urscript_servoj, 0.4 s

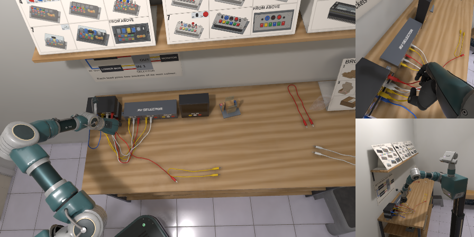R joints 111 -7 147 99 -127 -20 78, 518 -369 144, 46 16 -87, -54 -73 -42, 11, tips 18 29 106, 18 66 108, 7 43 74, -10 40 66, -21 39 60. Torso joints 851. Base. Camera -161 -434 1276, 38 -18 -91, -61 -79 -10
servoj([1.9405, -0.1210, 2.5592, 1.7225, -2.2092, -0.3443, 1.3590])
rq_move(227)
set_thumb([0.018, 0.029, 0.106])
set_index([0.018, 0.066, 0.108])
set_middle([0.007, 0.043, 0.074])
set_ring([-0.010, 0.040, 0.066])
set_little([-0.021, 0.039, 0.060])
set_torso([0.851])
set_base([0.000, 0.000, 0.0000])

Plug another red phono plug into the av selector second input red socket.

servoj([1.9811, -0.1812, 2.5074, 1.8068, -2.2434, -0.4052, 1.5352])
rq_move(224)
set_thumb([0.018, 0.028, 0.106])
set_index([0.017, 0.066, 0.108])
set_ring([-0.010, 0.041, 0.065])
set_little([-0.021, 0.039, 0.059])
